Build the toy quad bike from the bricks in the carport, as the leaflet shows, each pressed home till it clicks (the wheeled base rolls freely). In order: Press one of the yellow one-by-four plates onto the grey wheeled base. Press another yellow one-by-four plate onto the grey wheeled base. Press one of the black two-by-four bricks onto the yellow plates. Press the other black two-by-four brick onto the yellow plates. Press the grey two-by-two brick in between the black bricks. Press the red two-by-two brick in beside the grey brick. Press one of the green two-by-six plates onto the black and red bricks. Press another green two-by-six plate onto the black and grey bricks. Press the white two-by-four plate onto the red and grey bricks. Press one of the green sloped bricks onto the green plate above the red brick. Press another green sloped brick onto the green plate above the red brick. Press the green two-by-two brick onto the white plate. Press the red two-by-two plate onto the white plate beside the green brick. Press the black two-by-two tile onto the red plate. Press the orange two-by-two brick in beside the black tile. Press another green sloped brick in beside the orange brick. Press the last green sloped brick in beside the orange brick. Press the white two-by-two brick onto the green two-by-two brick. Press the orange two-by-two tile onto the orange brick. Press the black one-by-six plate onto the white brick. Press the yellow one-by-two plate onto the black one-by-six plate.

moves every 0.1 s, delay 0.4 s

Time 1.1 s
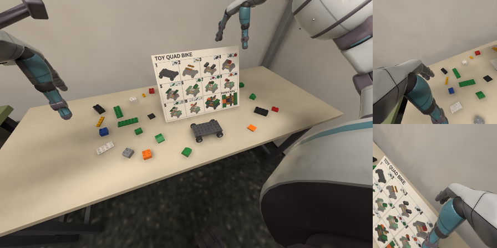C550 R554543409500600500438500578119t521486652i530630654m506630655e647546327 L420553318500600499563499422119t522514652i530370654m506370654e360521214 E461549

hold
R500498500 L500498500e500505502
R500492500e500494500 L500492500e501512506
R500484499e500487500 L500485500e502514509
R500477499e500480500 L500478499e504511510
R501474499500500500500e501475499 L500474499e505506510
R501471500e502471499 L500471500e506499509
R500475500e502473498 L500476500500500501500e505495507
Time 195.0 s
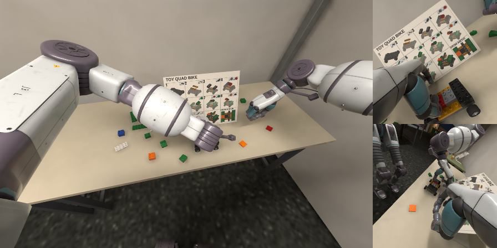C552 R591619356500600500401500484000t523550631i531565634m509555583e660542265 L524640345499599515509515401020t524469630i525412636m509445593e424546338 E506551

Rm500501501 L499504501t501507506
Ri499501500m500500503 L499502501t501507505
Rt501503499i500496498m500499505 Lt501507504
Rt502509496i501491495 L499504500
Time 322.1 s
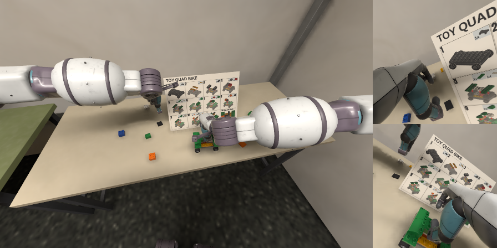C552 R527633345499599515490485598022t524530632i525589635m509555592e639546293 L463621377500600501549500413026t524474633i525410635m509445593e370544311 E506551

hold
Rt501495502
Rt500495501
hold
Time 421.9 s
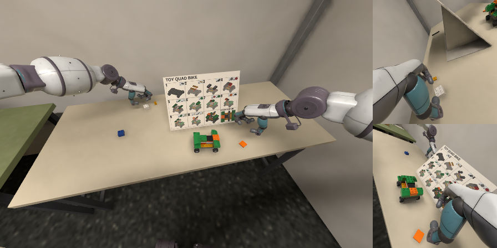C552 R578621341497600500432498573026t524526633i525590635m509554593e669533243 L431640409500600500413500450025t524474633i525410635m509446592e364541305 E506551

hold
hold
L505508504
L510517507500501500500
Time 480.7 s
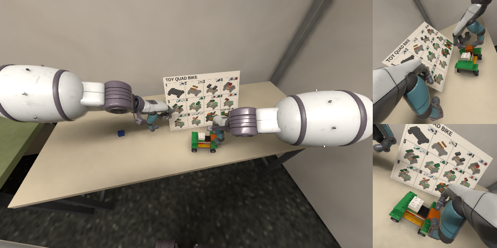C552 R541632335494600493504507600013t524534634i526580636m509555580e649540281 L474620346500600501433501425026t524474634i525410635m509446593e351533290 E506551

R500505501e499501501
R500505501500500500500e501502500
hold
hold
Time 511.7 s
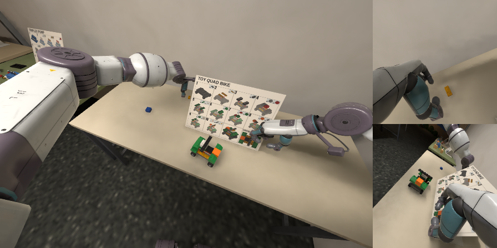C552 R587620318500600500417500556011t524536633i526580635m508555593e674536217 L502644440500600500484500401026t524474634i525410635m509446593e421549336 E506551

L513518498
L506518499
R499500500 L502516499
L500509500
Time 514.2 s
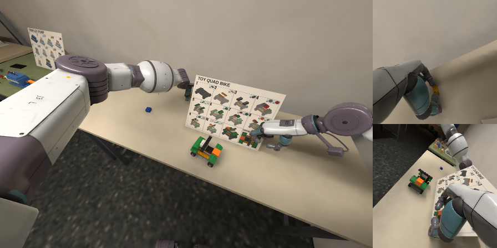C552 R587620318500600500417500556011t524536633i526580635m508555593e674536217 L508652438500600500481500402013t524466634i526421636m509446588e427554337 E506551

L488470517
L481470519t501491496i502509496m500499498e496485501
L477474519
L475478519t501490496i502511495m500500498
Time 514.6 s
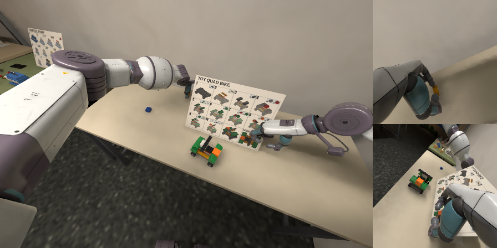C552 R587620318500600500417500556011t524536633i526580635m508555593e674536217 L508647440500600500481500402012t524466634i526421635m509446586e427551337 E506551

L473480519
L473480519t501489496i502512495m500500498
L472480517
L472480511t501488495i502513494e489493499
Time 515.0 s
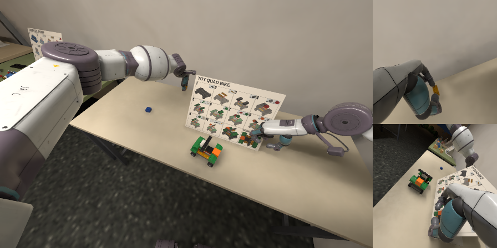C552 R587620318500600500417500556011t524536633i526580635m508555593e674536217 L502636447500600500481500402013t524466634i526421636m509445584e425546337 E506551

L470481504500501500500e482489497
L470482491499502500500t502486494m500499499
L471485478498503500500
L474489463498503500500t501485494i502514493m500500498
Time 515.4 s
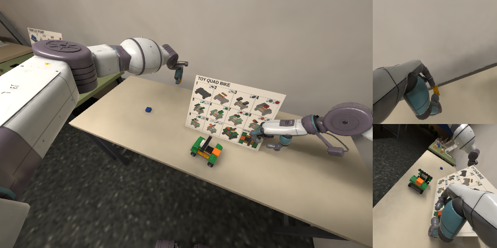C552 R587620318500600500417500556011t524536633i526580635m508555593e674536217 L491627455501600500481500402013t524466634i527421636m509445582e422544337 E506551

L478493453497504499500e448486478
L483496446496504499500e450487476
L486498445496504499500e454489475
L488501444496504499500e457492474
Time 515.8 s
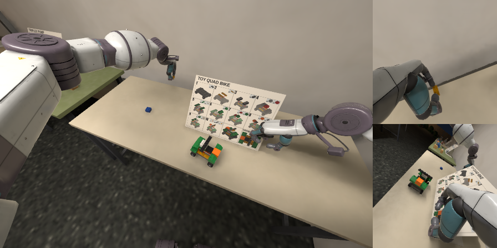C552 R587620318500600500417500556011t524536633i526580635m508555593e674536217 L479620452500600499479499402013t525466634i526421636m509444581e410539334 E506551

L488501445496504499500e461493474
L488500444496504499500e462496473
L488500444496504499500e464497472
L490502443495504499500e466501472
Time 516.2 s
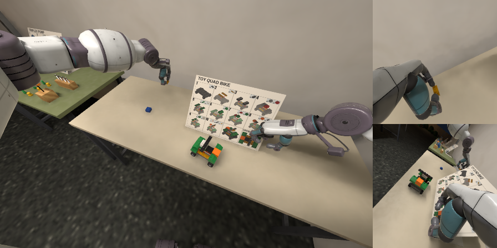C552 R587620318500600500417500556011t524536633i526580635m508555593e674536217 L471618431501600496474496404013t524466634i526421636m509445579e390534324 E506551

L495499444496504498500e470498473
L501503443495504498500e475500476
L509499445496505498500e482498481
L517501446495505499500e490499489
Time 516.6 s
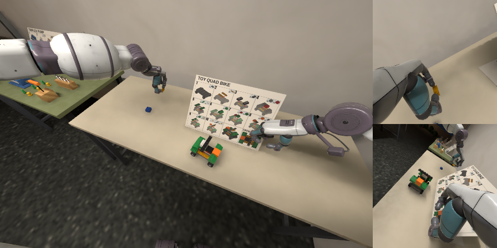C552 R587620317500600500417500556011t524536633i526580635m508555593e674536217 L465618409502600492469493405013t524466634i526421636m509445579e373532313 E506551

L524502449495505499500e494501494
L532501453496504499500e502502502
L538500457496504498500e509500509
L542501460496504498500e515499515
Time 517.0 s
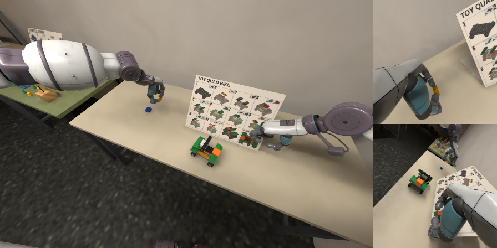C552 R587620318500600500417499556011t524536633i526580635m508555593e674536217 L465618386504599488463490408013t524466634i526421636m509445579e363532303 E506551

L544501463496504498500e518501518
L545500465497504498500e521500520
L544501465497504499500e524501522
L544500464497504498500e526501522
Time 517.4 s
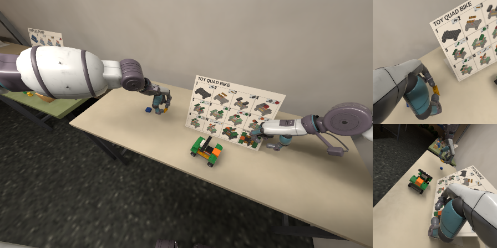C552 R587620318500600500417500556011t524536633i526580635m508555593e674536217 L477618366504598483457487411013t524466634i526421636m509445579e362532303 E506551

L544500464497504498500
L545501464497504498500
L544502465497504498500e531505523
L542504467497504498500e532506522
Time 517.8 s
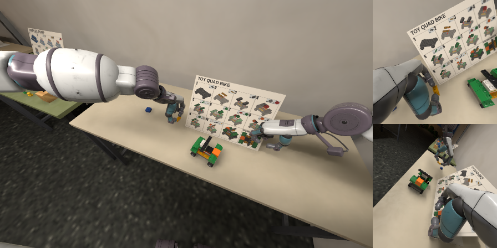C552 R587620318500600500417500556011t524536633i526580635m508555593e674536217 L495619351505598479452484414013t524466634i526421636m509445579e370532311 E506551

L537507471498504498500e530509519
L524513480e522511513
L511516491499501499500
L502512498
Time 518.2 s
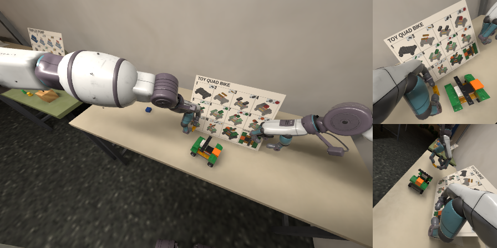C552 R587620318500600500417500556011t524536633i526580635m508555593e674536217 L513619336506597475447481417013t524466634i526421636m509445579e383534320 E506551

hold
hold
L500500500
L500501500
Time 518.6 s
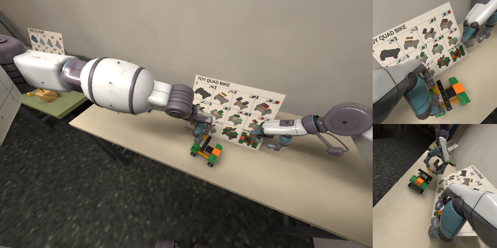C552 R587620318500600500417500556011t524536633i526580635m508555593e673536217 L523623327506596472444480419013t524466634i526421636m509445579e392538326 E506551

L498503499502499503500
L496505498505499505500
L497506498
L499506499502500502500
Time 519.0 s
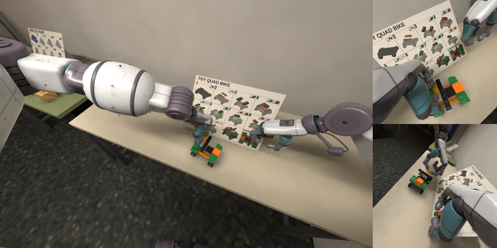C552 R587620318500600500417500556011t524536633i526580635m508555593e674536217 L523625327507596472444480420013t524466634i526421636m509445579e392539326 E506551

L500504500
L501501499
L502500499
L502500499
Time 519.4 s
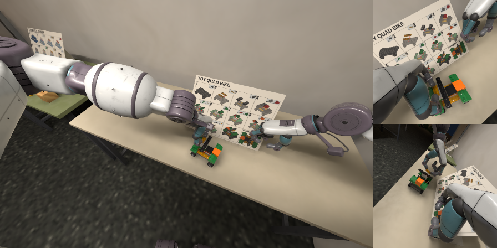C552 R587620318500600500417500556011t524536633i526580635m508555593e674536217 L522626327503597476445482418013t524466634i526421636m509445579e393539327 E506551

L501502500
L500503500
L499503499
L499501498
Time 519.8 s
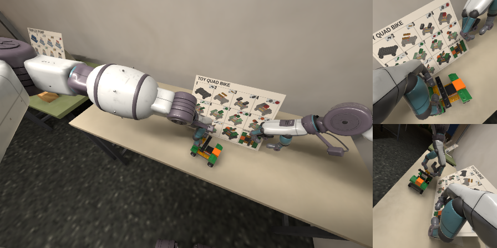C552 R587620318500600500417500556011t524536633i526580635m508555593e674536217 L522627327502597477446482418013t524466634i526421636m509445579e394539327 E506551

L499500498
L499500498
L500500500
L501500501
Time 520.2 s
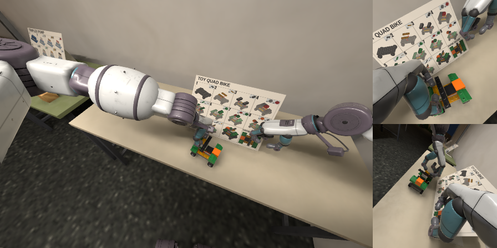C552 R587620318500600500417500556011t524536633i526580635m508555593e674536217 L523628327502597477446482418013t524466634i526421636m509445579e395540327 E506551

L500500500
L499500499
L498500498503500498500
L499501498506500496500e492505496
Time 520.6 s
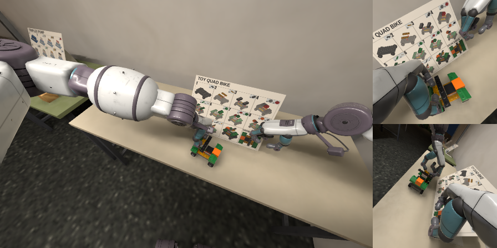C552 R587620318500600500417500556011t524536633i526580635m508555593e674536217 L522628326502597477446482418013t524466634i526421636m509445579e394540327 E506551

L499501498507500495500
L499501499507500495500
L499501499506500495500
L499502499506500496500
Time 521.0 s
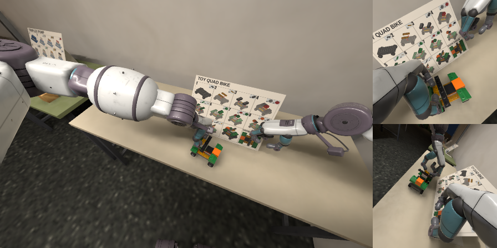C552 R587620318500600500417500556011t524536633i526580635m508555593e673536217 L522628326503598478445483418013t524466634i526421635m509445579e394541327 E506551

L500502500
L500502501
L500503500500500499500
L500504500
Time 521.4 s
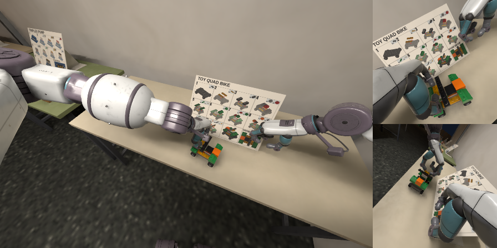C552 R587620318500600500417500556011t524536633i526580635m508555593e674536217 L522628326510599487445495417013t524466634i526421635m509445579e390544324 E506551

L500504500
L500503500
L499502500
L499501500
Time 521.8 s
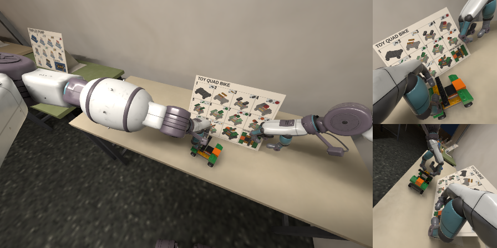C552 R587620318500600500417500556011t524536633i526580635m508555593e674536217 L522629326512599490445499417013t525466634i526421635m509445579e389546324 E506551

hold
hold
L500500500t500492497i501507497
Lt501500500i500501500
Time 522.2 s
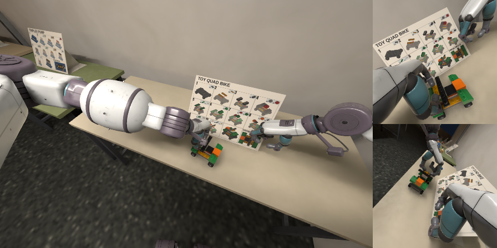C552 R587620318500600500417500556011t524536633i526580635m508555593e674536217 L522629326513599490445499417013t525466634i526421635m509445579e389547324 E506551

L500500500500500500500t500501500i500499500
hold
L500497500t500502500i500498500
L500493500t500502500i500498500e501492501
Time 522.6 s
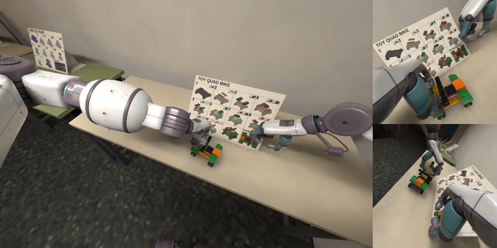C552 R587620318500600500417500556011t524536633i526580635m508555593e674536217 L522629326512599490445499417013t525466634i526421635m509445579e389547323 E506551

L502491501502500500500t500505500i499494500m500500502
L503492502504500500500t500505500i499493500m500501507
L505495504506501501500t499503499m500500507
L505497505507501501500m500500508
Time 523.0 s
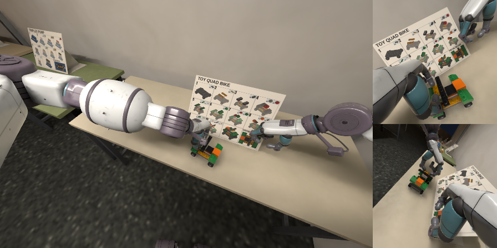C552 R587620318500600500417500556011t524536633i526580635m508555593e674536217 L522629326512599490445499416015t525468634i526420635m509445579e389547323 E506551

L506498506508501501500t500499499m500500507
L506498505508500501500t500499500
L506498505508500501500
L506498505508501501500
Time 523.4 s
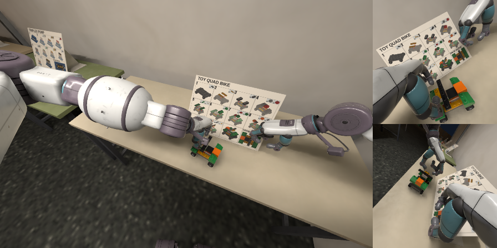C552 R587620318500600500417500556011t524536633i526580635m508555593e674536217 L523625327512599495445503417023t525473634i525413635m509446585e390545324 E506551

L505498505507501501500m500500501e508501504
L504498504506500500500e508499504
L503499502504500500500e505499503
Le502501501
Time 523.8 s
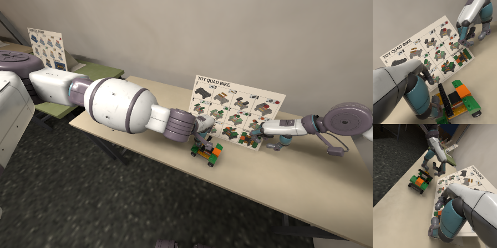C552 R587620318500600500417500556011t524536633i526580635m508555593e674536217 L526625330511599506444511418023t524472633i525412635m509446592e393546326 E506551

hold
hold
hold
hold
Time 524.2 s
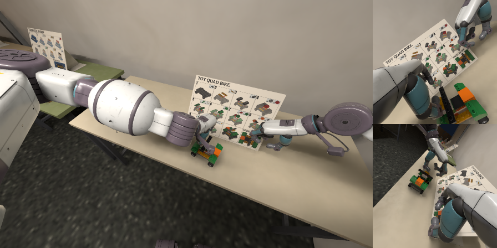C552 R587620318500600500417500556011t524536633i526580635m508555593e674536217 L527624332510598514443517420022t524472633i525412635m509446593e396546328 E506551

L500502500
L500505500
L500507500
L500507500
L500507500
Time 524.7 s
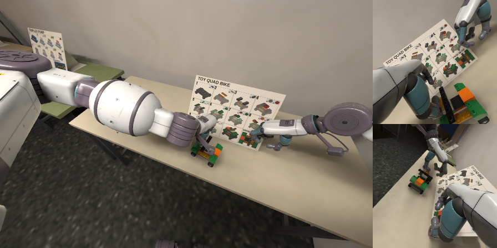C552 R587620318500600500417500556011t524536633i526580635m508555593e674536217 L528624332510598514443518420022t524472633i525412635m509446593e396547328 E506551

L500509501
L500510501
L500512501t500502502
L500512502
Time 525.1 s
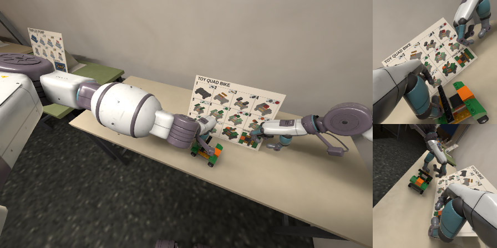C552 R587620318500600500417500556011t524536633i526580635m508555593e674536217 L528626332510598514443517420022t524471633i525412635m509446593e397549328 E506551

hold
L500509502t501504504
L500507502
L500505502t501504505e500502500
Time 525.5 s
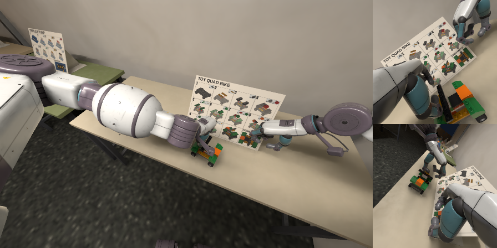C552 R587620318500600500417500556011t524536633i526580635m508555593e674536217 L528627332510599513443516420020t524470631i525412635m509446593e397549328 E506551

L500503502
L500502501t500504504
L500501500t500504503
hold
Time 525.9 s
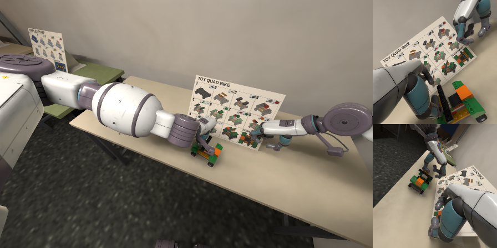C552 R587620318500600500417500556011t524536633i526580635m508555593e674536217 L528627332509599513443516420021t524471632i525412635m509446593e397549328 E506551

hold
Lt500503501
hold
Lt500503500
